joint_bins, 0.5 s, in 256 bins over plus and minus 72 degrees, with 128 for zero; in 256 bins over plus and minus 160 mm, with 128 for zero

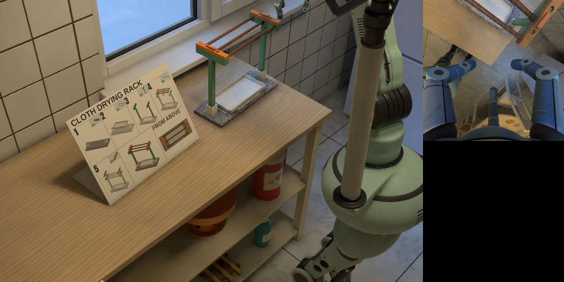R joints 22 18 83 0 75 65, 475 -195 395, 0 -3 -100, 5 -100 3, 70, tips 0 -43 145, 37 22 145, -37 22 145. Torso joints 317. Base. Camera -475 1180 1289, 51 -54 -67, -72 -69 0

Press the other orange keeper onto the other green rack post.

128 126 130 128 128 128 127 128 128 128 128 128 128 128 128 128 128 128 128 128
